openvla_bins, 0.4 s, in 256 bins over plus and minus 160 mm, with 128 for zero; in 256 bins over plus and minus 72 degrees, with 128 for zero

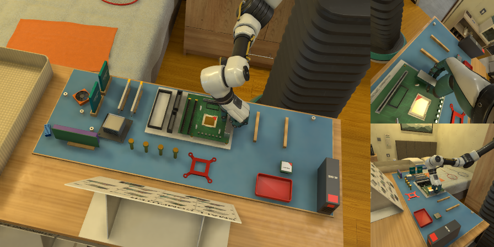R 152 -11 1295, -19 52 83, 96 26 5, 22, tips 15 26 124, 23 63 126, 5 63 125, -10 43 56, -22 42 51. Base. Camera 1113, 5 -55 -83

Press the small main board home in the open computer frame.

129 118 112 128 128 128 108 128 125 128 128 134 128 129 133 128 128 125 133 128 127 132 128 128 128
